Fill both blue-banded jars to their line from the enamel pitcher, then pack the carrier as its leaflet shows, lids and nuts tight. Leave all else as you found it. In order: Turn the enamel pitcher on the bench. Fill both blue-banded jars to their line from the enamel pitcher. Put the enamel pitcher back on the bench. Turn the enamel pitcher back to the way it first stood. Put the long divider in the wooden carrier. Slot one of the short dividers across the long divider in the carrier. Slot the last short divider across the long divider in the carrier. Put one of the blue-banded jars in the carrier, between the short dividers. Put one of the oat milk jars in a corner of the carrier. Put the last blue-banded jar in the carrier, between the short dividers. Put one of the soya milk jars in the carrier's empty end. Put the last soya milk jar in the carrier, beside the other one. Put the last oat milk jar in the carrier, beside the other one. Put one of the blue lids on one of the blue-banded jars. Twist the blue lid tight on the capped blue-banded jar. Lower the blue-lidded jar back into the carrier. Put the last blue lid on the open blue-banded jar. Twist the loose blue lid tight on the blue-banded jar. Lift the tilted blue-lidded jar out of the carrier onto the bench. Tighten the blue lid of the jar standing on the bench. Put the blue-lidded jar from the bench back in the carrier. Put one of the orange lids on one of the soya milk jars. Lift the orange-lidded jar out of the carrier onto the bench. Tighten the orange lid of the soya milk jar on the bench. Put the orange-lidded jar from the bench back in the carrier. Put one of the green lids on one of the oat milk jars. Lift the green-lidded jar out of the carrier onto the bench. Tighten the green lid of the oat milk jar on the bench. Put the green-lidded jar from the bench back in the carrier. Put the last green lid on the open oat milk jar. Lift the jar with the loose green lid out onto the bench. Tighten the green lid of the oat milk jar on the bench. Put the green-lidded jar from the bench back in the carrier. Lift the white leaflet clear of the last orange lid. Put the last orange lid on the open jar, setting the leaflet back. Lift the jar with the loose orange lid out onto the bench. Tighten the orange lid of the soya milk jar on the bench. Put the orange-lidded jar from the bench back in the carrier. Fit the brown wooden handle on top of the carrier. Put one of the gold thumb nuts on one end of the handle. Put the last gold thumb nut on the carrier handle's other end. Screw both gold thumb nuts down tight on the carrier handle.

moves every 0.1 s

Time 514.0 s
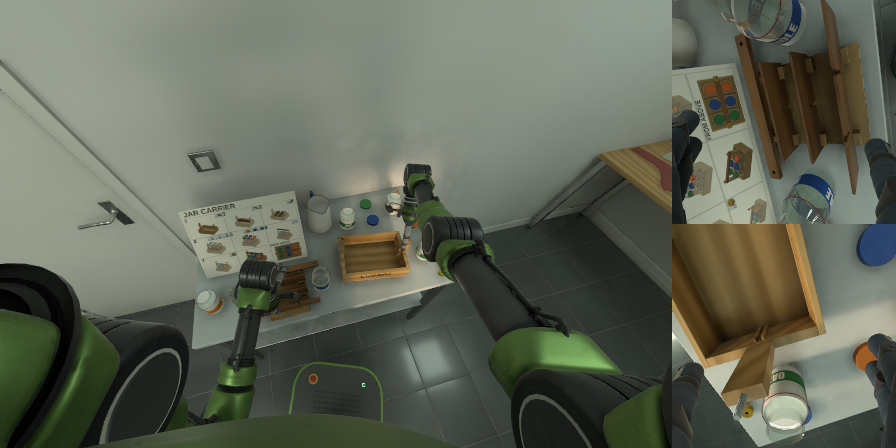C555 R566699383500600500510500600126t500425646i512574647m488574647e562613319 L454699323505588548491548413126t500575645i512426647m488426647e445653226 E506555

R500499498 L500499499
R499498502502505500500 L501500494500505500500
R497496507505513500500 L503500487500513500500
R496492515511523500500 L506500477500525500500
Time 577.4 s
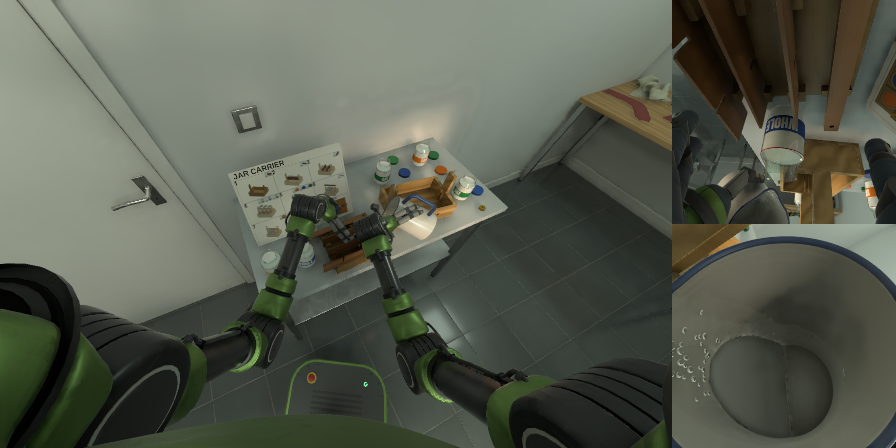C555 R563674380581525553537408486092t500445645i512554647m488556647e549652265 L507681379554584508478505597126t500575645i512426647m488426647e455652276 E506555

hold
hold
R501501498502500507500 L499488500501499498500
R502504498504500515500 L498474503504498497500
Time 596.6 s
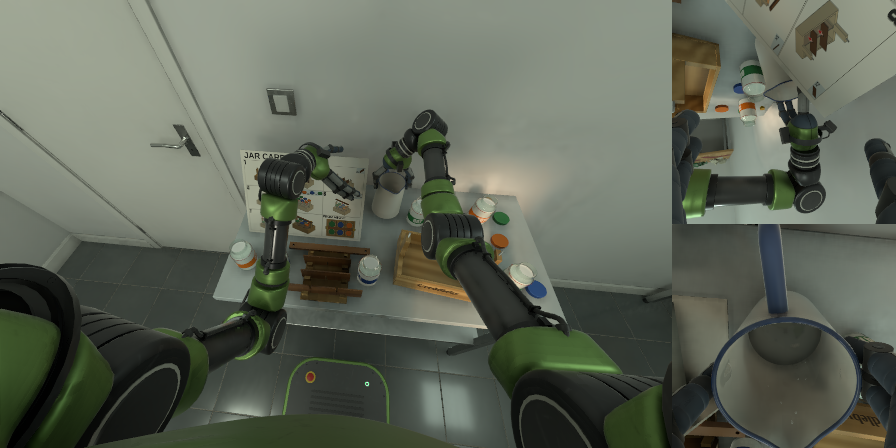C555 R550660405500600500600500507087t500448645i512552647m488553646e562611320 L507619378568563537476471593126t500575645i512426647m488426647e456650282 E506555

R499506498
R499508497501500499500
R499510497t500529497i500474498m500474499
Rt500510500i500491500m500491500
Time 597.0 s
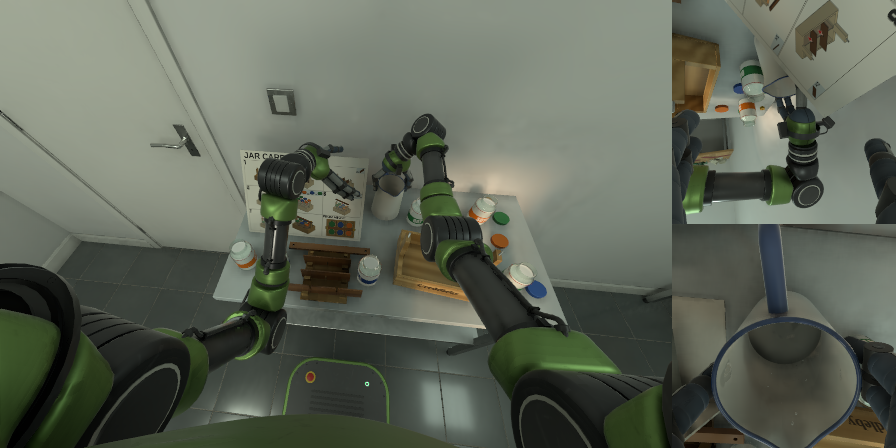C555 R549663404501600501600499507087t500448645i512552647m488553646e561613319 L507619378568563537476471593126t500575645i512426647m488426647e456650282 E506555

Rt500499500i500501500m500501500
Rt500498500i500502500m500502500
Rt500497500i500503500m500503500
Rt500497500i500504500m500504500
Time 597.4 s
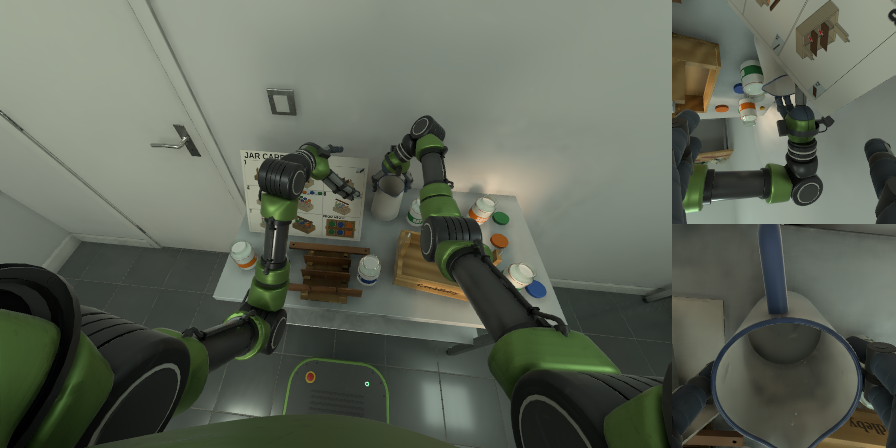C555 R549663405501600501600499507093t500445645i512554646m488556646e561613319 L507619378568563537476471593126t500575645i512426647m488426647e457650283 E506555

Rt500488500i500511500m500511500
Rt500484500i500515500m500514500
Rm500510500
Rt500494500
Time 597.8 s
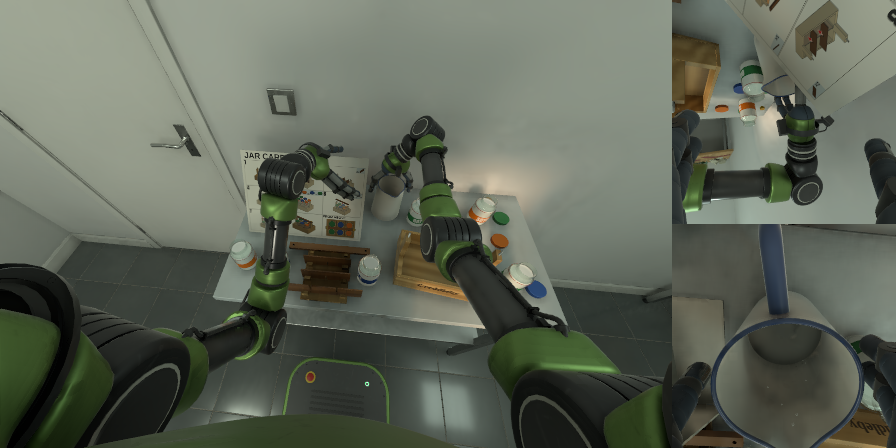C555 R549664405501600501600499507122t500430645i512569646m488569646e561613319 L507619378568563537476471593126t500575645i512426647m488426647e457650283 E506555

Ri500501500
hold
R500497499
R500487499 L500499499
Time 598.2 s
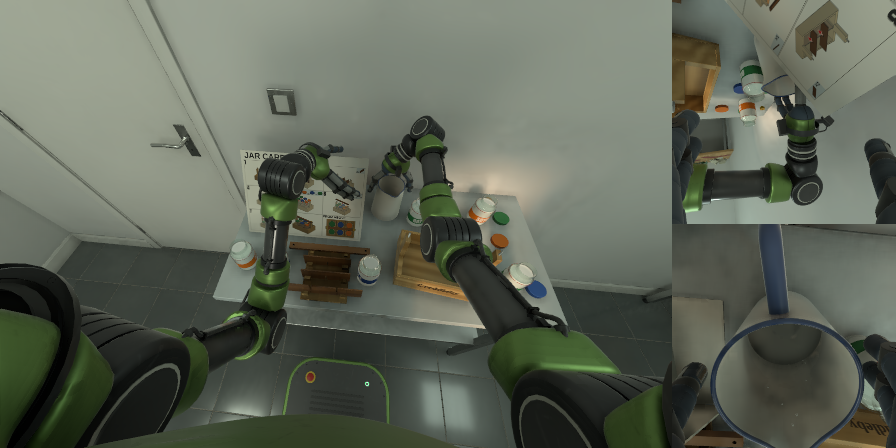C555 R549664405501600501600499507125t500428645i512570646m488570646e561613319 L507619378568563537476471593126t500575645i512426647m488426647e457650283 E506555

R500475499
R500466498
R500465498
R500475498
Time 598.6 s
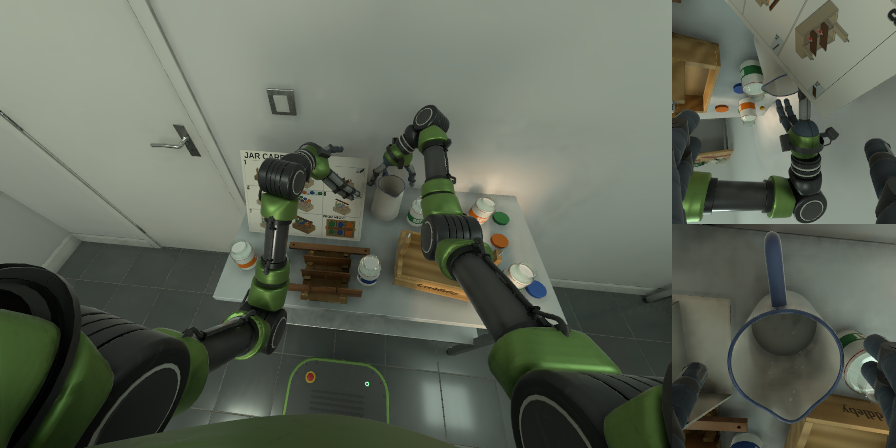C555 R549654405501600501600499507125t500429645i512570646m488570646e562612319 L507619378568563537476471593126t500575645i512426647m488426647e457650283 E506555

hold
hold
hold
hold
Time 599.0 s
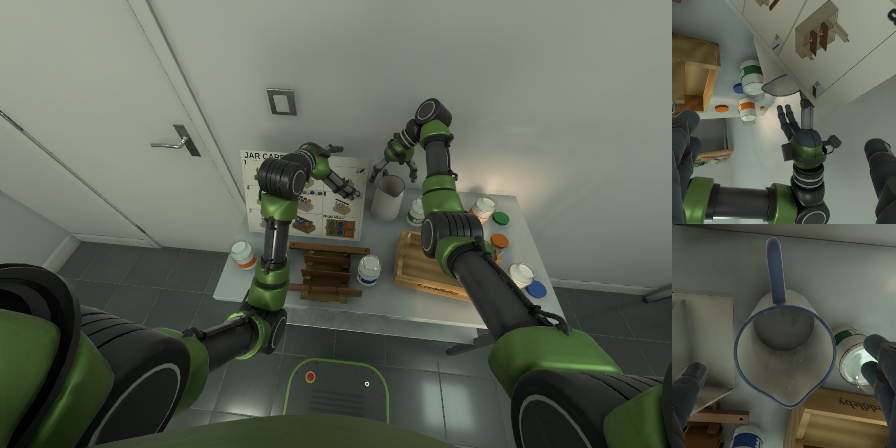C555 R550651405501600501600499507125t500429645i512570646m488570646e562611320 L507619378568563537476471593126t500575645i512426647m488426647e457650283 E506555

R509495498500502501500
R520492497499505502500
R539492496498509502500
R553495495497512501500
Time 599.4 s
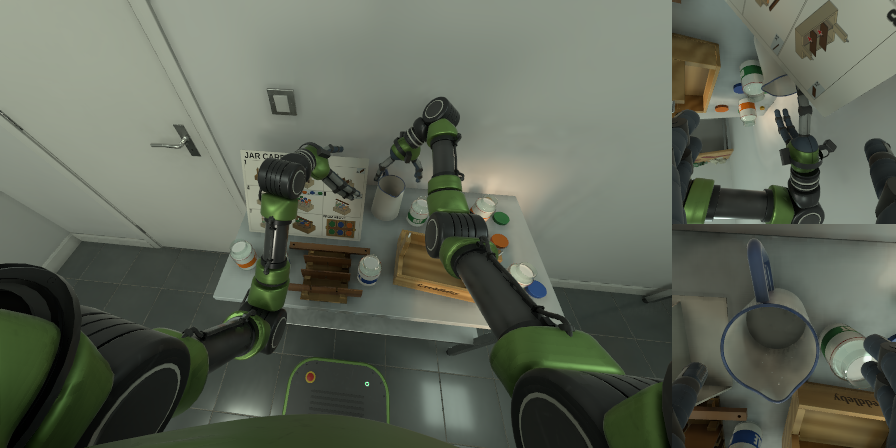C555 R555649404500600500600500503125t500428645i512570646m488570646e565611320 L507619378568563537476471593126t500575645i512426647m488426647e457650283 E506555

R566498493497514500500
R571499491498514499500
R573501489500513499500
R572502488501511499500
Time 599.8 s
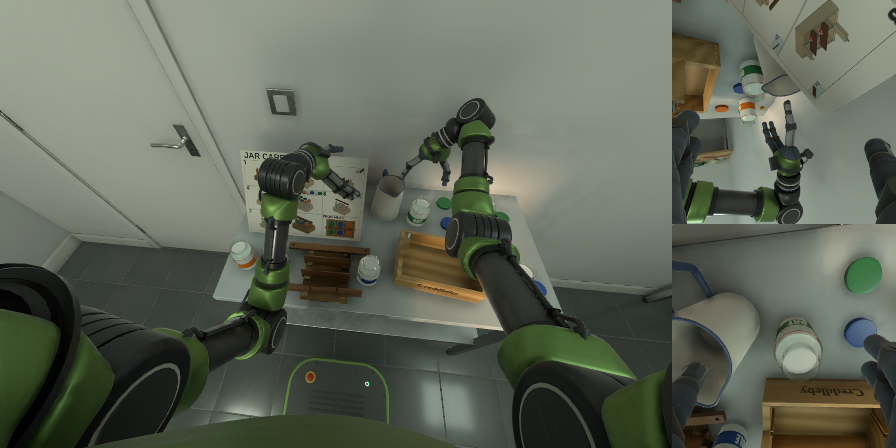C555 R578649402499600497599500486125t500429645i512570646m488570646e576610318 L507619378568563537476471593126t500575645i512426647m488426647e456650283 E506555

R569503487502510499500
R564503488502509498500
R551503490502507498500
R537503492502505498500
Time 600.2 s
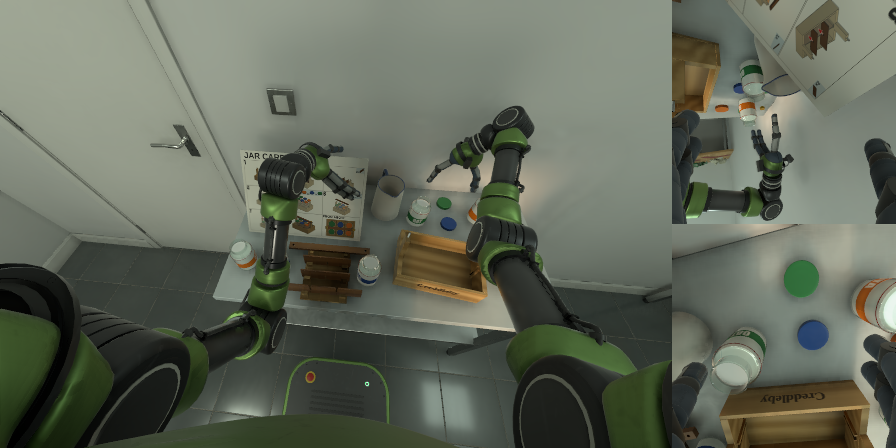C555 R601651398500600499597499475125t500429645i512570646m488570646e586610315 L507619378568563537476471593126t500575645i512426647m488426647e456650283 E506555

R520501495
hold
hold
hold
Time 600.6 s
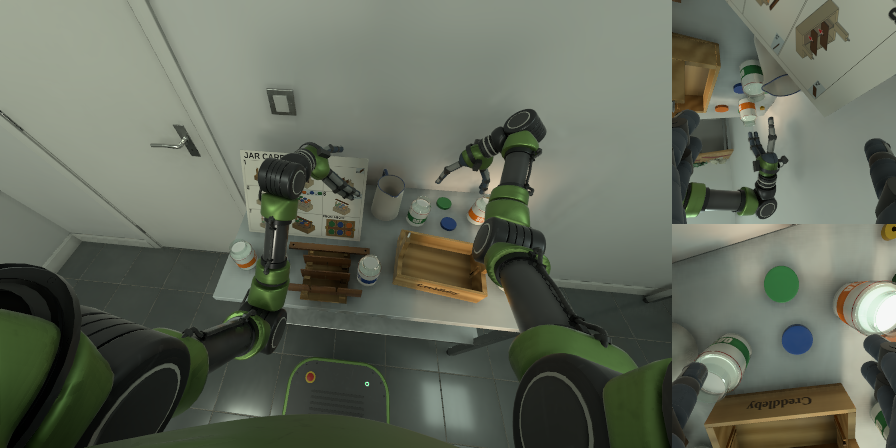C555 R606651397501600501596499473125t500429645i512570646m488570646e589611314 L507619378568563537476471593126t500575645i512426647m488426647e456650283 E506555

hold
hold
hold
R498498498
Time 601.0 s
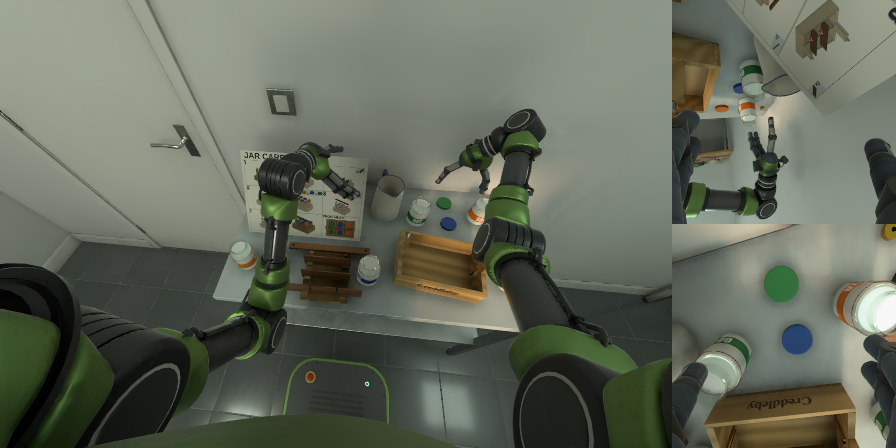C555 R606651397501600500596499473125t500429645i512570646m488570646e589611314 L507619378568563537476471593126t500575645i512426647m488426647e456650283 E506555

hold
hold
hold
B499500499
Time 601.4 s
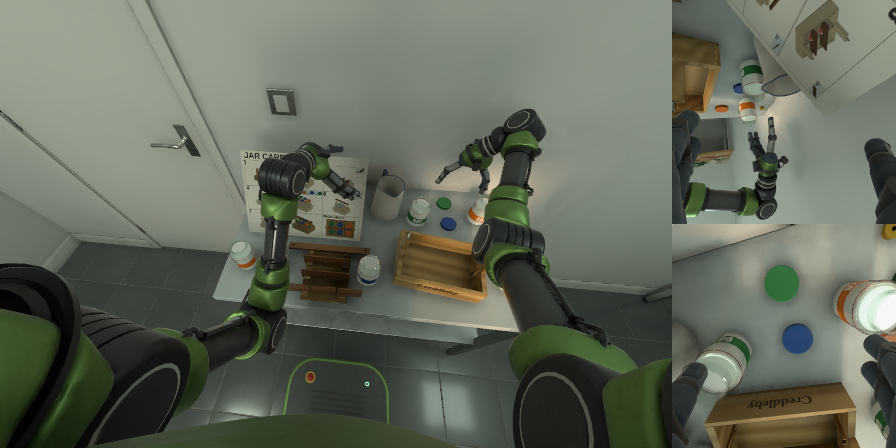C555 R606651397501600500596499473125t500429645i512570646m488570646e589611314 L507619378568563537476471593126t500575645i512426647m488426647e456650283 E506555

R499499499 B495498490
B486494473
B476490454
B468487441
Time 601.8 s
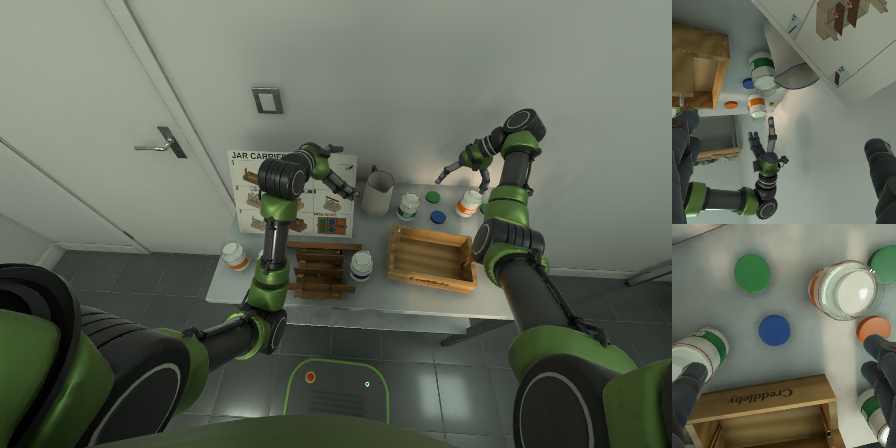C556 R607651396502600500596498473125t500429645i512570646m488570646e590611311 L508619377568563537476472593126t500575645i512426647m488426647e458650280 E506555

B465486436
B466486439
B472489448
B481493464
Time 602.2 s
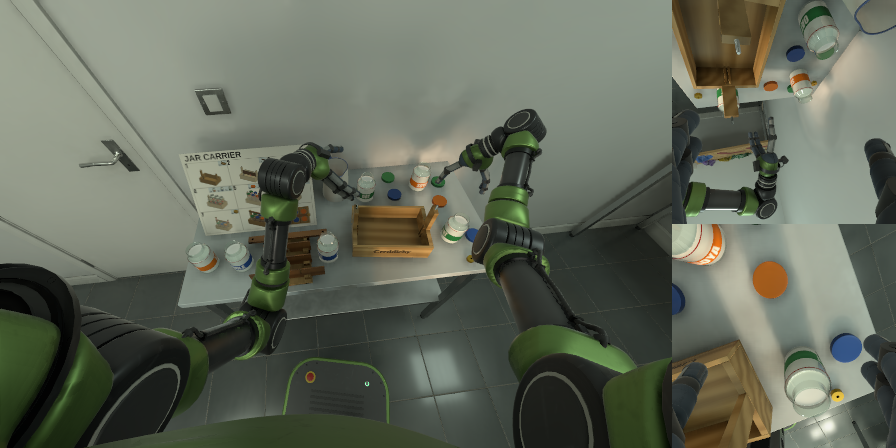C555 R605651398501600501596499473125t500429645i512570646m488570646e587611315 L507618379568563538476471593126t500575645i512426647m488426647e455650284 E506555

B492497483
hold
hold
hold
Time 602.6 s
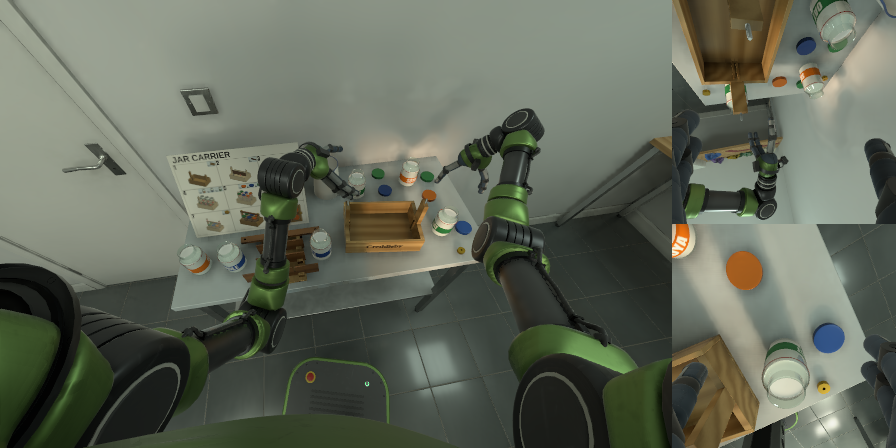C555 R606651398501600500596499473125t500429645i512570646m488570646e589610314 L507619379568563537476472593126t500575645i512426647m488426647e457650283 E506555

hold
hold
hold
hold
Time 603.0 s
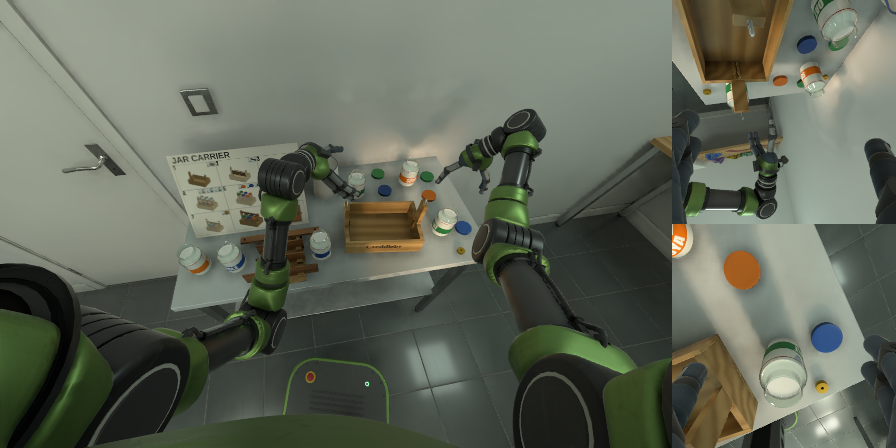C555 R606651397501600501596499473125t500429645i512570646m488570646e588611314 L507618378568563537476471593126t500575645i512426647m488426647e456650283 E506555

hold
hold
hold
hold
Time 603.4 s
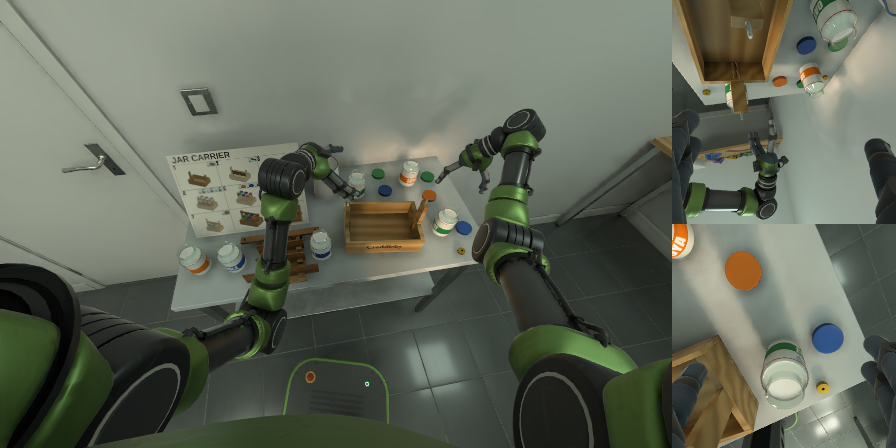C555 R606651397501600500596499473125t500429645i512570646m488570646e589611314 L507619378568563537476471593126t500575645i512426647m488426647e456650283 E506555

hold
L493506494499499502500t500492500i500509500m500509500
L486514488497499506500t500488500i500512500m500512500
L476526478494498510500t500489500i500511500m500511500
